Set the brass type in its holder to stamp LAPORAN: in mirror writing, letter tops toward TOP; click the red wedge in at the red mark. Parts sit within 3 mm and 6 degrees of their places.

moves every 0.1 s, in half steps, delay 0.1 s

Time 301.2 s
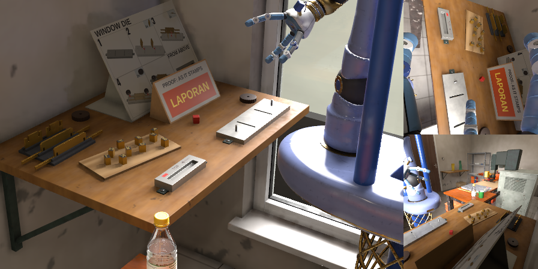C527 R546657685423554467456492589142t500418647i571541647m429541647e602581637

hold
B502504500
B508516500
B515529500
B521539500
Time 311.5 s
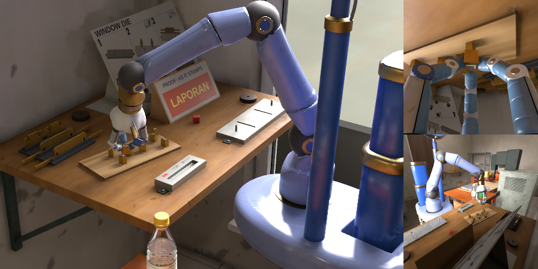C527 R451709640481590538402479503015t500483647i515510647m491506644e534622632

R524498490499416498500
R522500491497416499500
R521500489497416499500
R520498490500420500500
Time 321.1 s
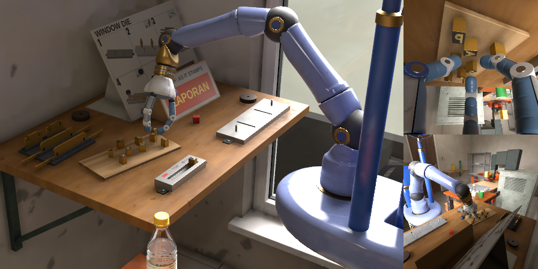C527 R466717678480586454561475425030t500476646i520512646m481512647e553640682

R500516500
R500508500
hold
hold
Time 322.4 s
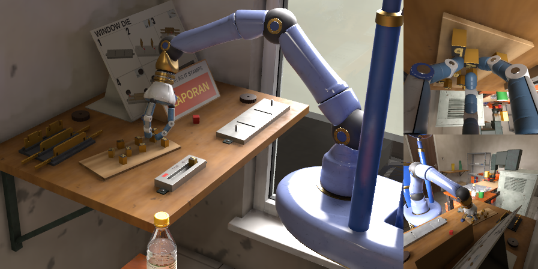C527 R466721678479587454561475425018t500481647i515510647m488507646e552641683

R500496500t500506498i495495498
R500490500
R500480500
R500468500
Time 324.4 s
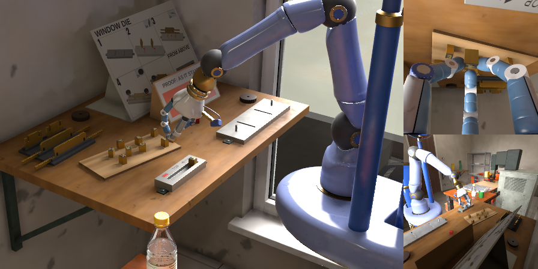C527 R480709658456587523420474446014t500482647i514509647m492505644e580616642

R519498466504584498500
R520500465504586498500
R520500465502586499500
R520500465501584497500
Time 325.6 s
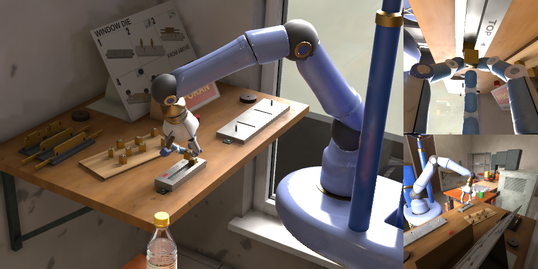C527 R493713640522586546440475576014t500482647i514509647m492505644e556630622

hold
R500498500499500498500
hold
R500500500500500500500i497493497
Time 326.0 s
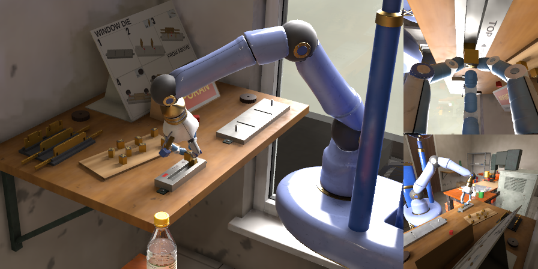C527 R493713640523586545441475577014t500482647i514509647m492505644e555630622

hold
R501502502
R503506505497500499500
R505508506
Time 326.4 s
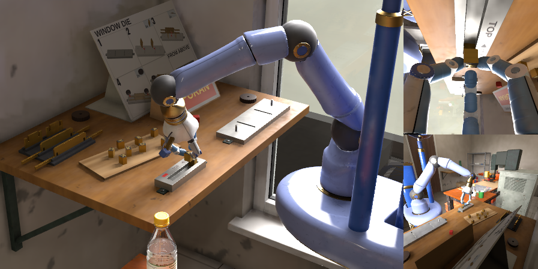C527 R493713640522586545441475577014t500482647i515509647m492505644e555630622

R504508504497500499500
R502510504
R502512504498502501500
R501510502
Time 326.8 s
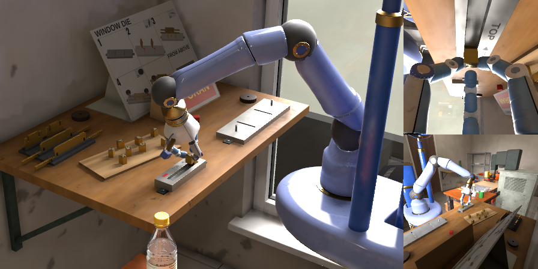C527 R494716641523587543441477577014t500482647i516509647m492505644e555630622

R500508500
R500508500
R500508500i495494497
R500508500
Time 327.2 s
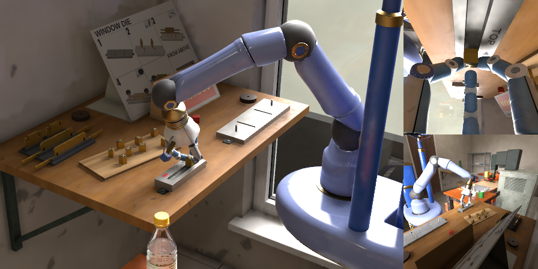C527 R494718641523587543442477578014t500482647i516509647m492505644e554630622

R501508502
R504506503
R504502504
R502502504
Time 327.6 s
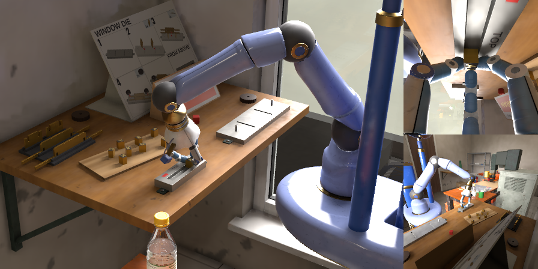C527 R494719642523587543442477578014t500482647i515509647m492505644e554631622

hold
hold
hold
R504500503
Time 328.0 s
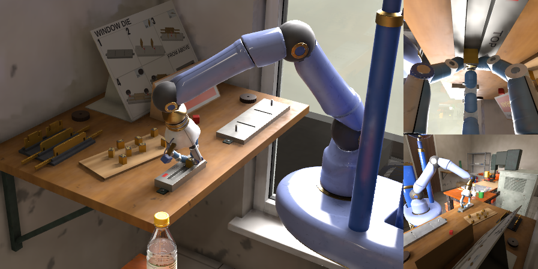C527 R494719642523587543442477578014t500482647i515509647m492505644e554630622

R504500504
R503500505t500504498i495495497
R503500505
hold
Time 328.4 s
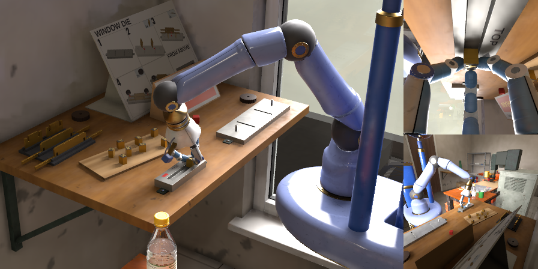C527 R495719643523587543442477578014t500482646i515509646m491505644e554630623

Ri495495498
R501500502
hold
hold
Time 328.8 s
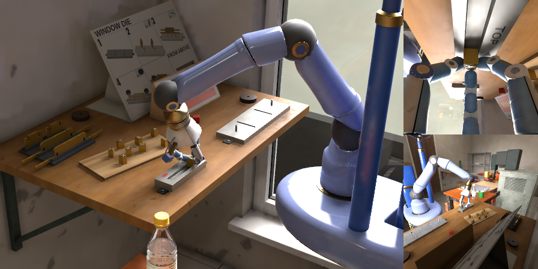C527 R495719643523587543442477578014t500482646i515509647m492505644e555630623

hold
Rt500502499i498498499
Rt500499500i501500500
Rm499501500
Rt500498500i502501500m498501500
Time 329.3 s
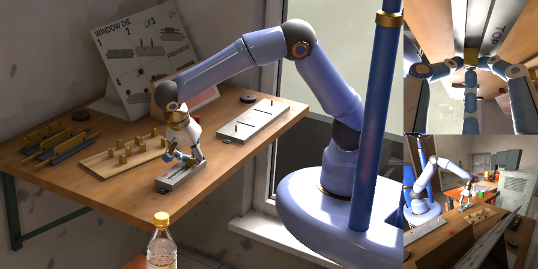C527 R495719643523587543442477578016t500481647i516510647m492505644e555630623

Rt500498500i502501500m497502500
Rt500497500i503502500m496502501
Rt500496500i504502500m491505502
Rt500496500m491505502
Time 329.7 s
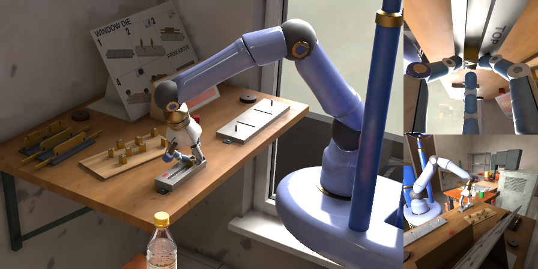C527 R495719643523587543442477578022t500478647i518511647m488507645e555630623

Rt500496500m492504501
Ri502501500
R500498500m498501500
R500492500i502501500
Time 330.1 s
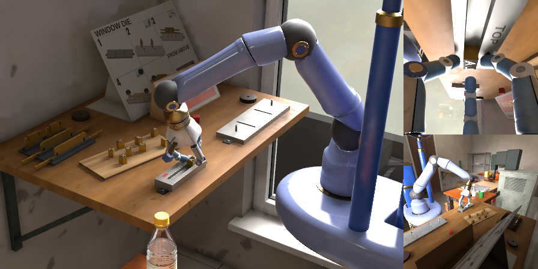C527 R495719643523587543442477578032t500475646i520512647m480511646e555630623

R500482500500498500500t500500501i501500500
R499472503500496500500t500501500
R493466513500488500500
R483464529500476500500t500501500
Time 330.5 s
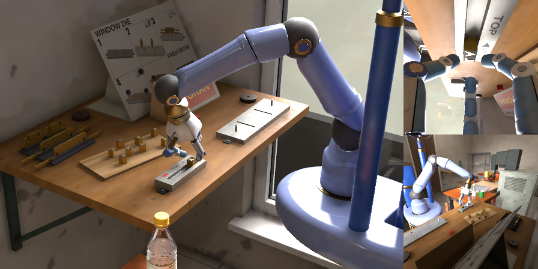C527 R495715644522587543440477576034t500474647i522512647m479512646e556629624

R473472545502460499500
R461482560503444501500
R453490575501432502500
R448494587501422502500
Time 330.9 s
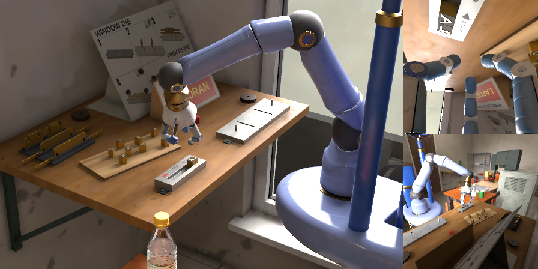C527 R487709655506587549418477552033t500475647i522512647m479512646e559626628

R444498593502416504500
R442500594502414504500
R444504589500418504500
R449510582499426503500
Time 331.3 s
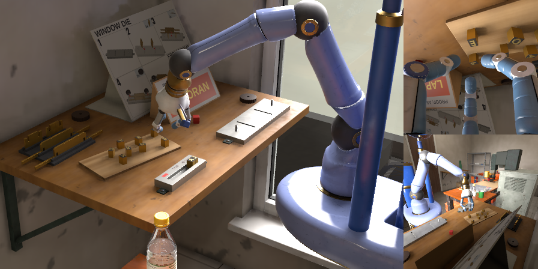C527 R474709675476587543403476494033t500475647i522512647m479512646e563622637

R458516568500440504500
R468520552500454504500
R481516534501470502500
R490512516501486502500
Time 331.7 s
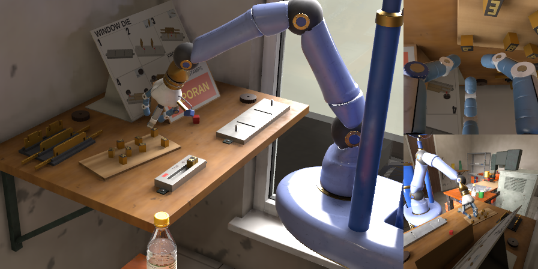C527 R466713688460587530413476457033t500475647i522512647m479512646e562623649

R497506504499494503500
hold
R501500502
hold
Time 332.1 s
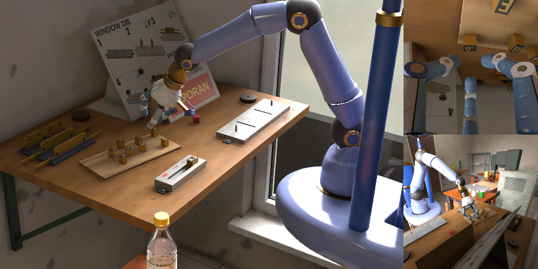C527 R465714689458586528416475453033t500475647i522512647m479512646e562623651

hold
R500504500
R499512503
R497520504
R499526503
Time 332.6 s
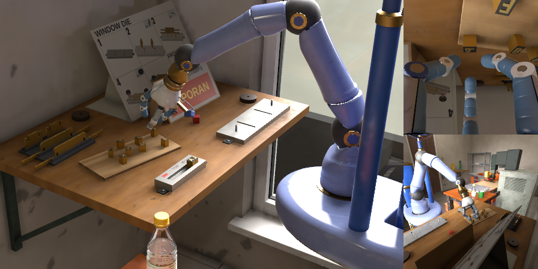C527 R465715689458586528416475453033t500475647i522512647m479512646e561624651

R501526502
R500520500
R500512500
hold
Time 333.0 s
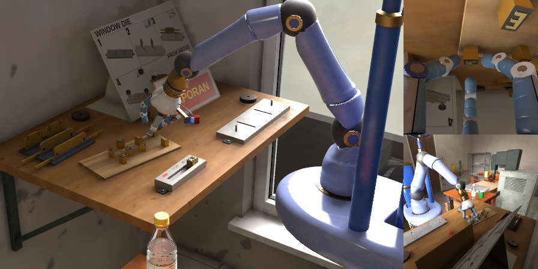C527 R465720690458586528416475453033t500475647i522512647m479512646e559625652

hold
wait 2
Rt500504500i497498500m502499501
Rt500506500i495497500m503498501
Rm504498500
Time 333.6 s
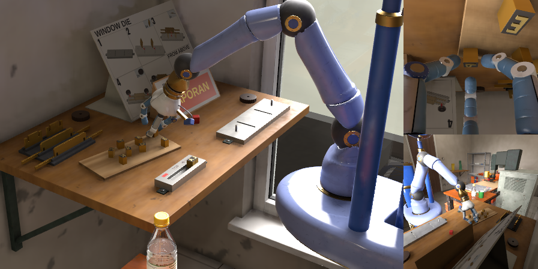C527 R465721690458586528416475453032t500476647i521512647m480512646e558625652

Rt500506500i495497500m505497500
Rt500502499i498499499m502499499
Rt500504498i494497497m506497497
R500498500t500504498
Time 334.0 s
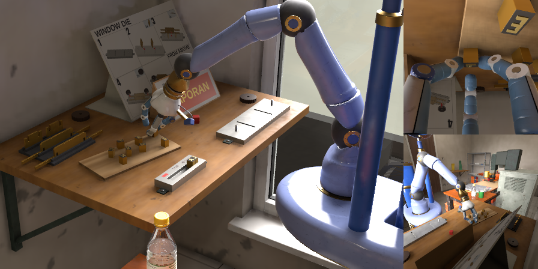C527 R465721690458586528416475453021t500482647i517510647m484509647e558625652

R500492500t500505498i495496497
R500484500
R500472500i496495498m501499500
R502464499500498500500
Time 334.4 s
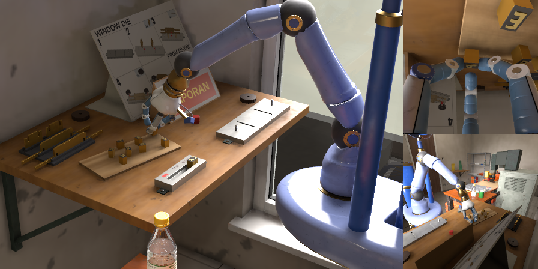C527 R465720690458586528416475453016t500483646i515510646m489507644e559625652

R504458491500492500500i497495498
R510460479500482500500
R520470465500468500500
R528482450500454500500
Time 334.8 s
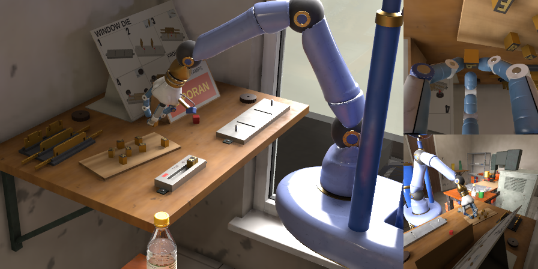C527 R466711688456586526419475447016t500483646i515510646m489506644e564622652

R536492430500438500500
R545498417499424498500
R549500410499418498500
R547500407497416499500
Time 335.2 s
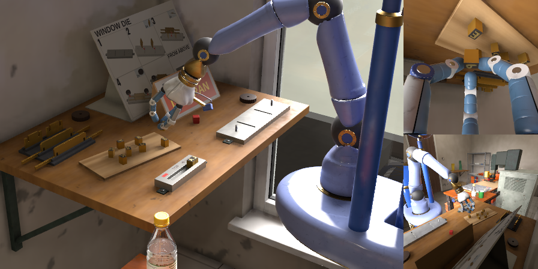C527 R473709673450586505449475417016t500483646i515510646m489506644e576618654

R546500405497414499500
R545502408497414499500
R542506414497420499500
R537510423497432499500
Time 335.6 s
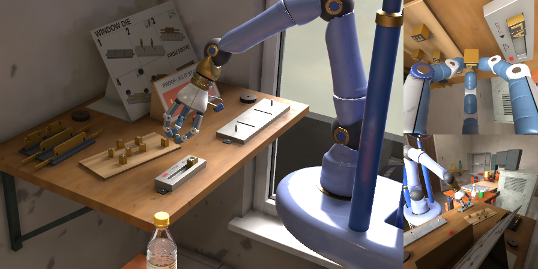C527 R484709652457587475508476403016t500483646i515510646m489506644e582616655

R528516441497446499500
R520518459497462499500
R512514478497478499500i497494498
R506508490499490498500
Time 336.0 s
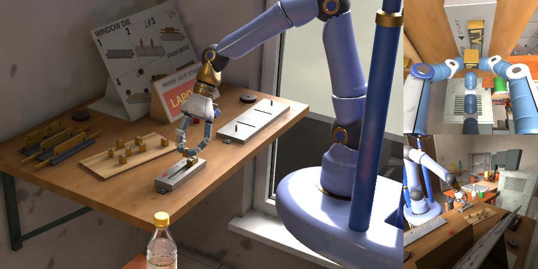C527 R490712638470586459545475414016t500483646i515510646m489506644e579617657

hold
hold
hold
R499502498504500498500
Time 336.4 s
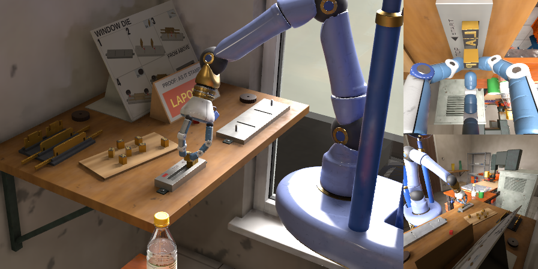C527 R491713636473586458549475417016t500483646i516509646m489506644e578618658

R498506496509502495500
R496508496509502495500
R496508497507502496500
R499510498
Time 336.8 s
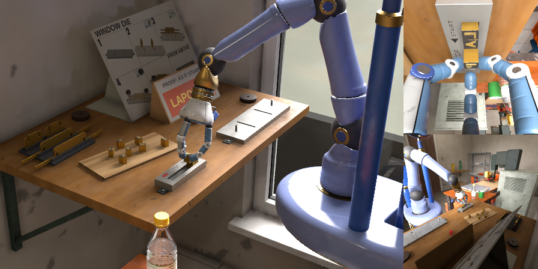C527 R491715636475589462548477415016t500483646i516509646m489506644e577618658

R502512499502500499500
R501510502
R501508502
R500508500
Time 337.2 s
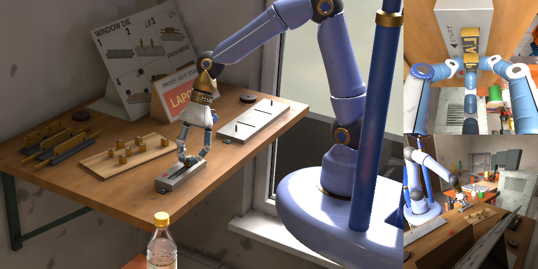C527 R490717636476590464547478415016t500483646i516509646m489506644e576619658

R500508500
R501506502
R501504502
R501504502
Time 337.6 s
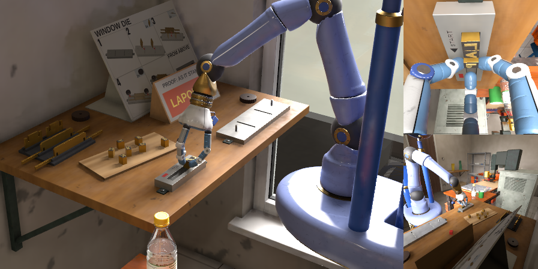C527 R491719636475590464547478415016t500483646i516509646m489506644e575619659

hold
R501500502
hold
hold
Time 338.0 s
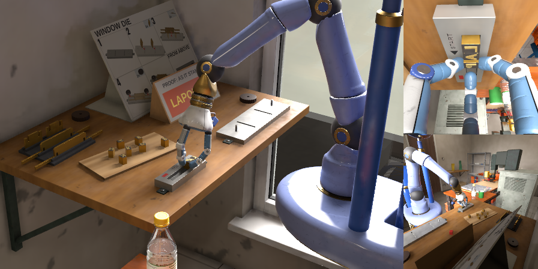C527 R491719636475590464547478415016t500483646i516509646m489506644e575619659

Rt500503499i497496499
Rt500501500i499499500
Rt500499500i501500500
Rt500499500i501500500m499501500
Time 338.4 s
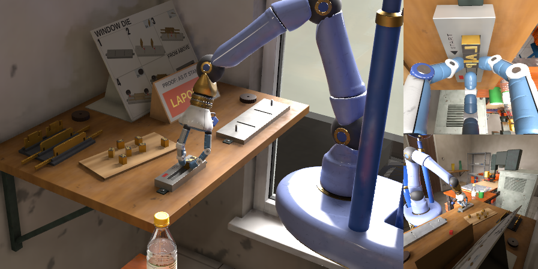C527 R491719636475590464547478415017t500482647i516510647m489506644e575619659

Rt500498499i502501499m498501500
Rt500497499i502501499m497502500
Rt500495500i504502500m494503501
Rm493504502
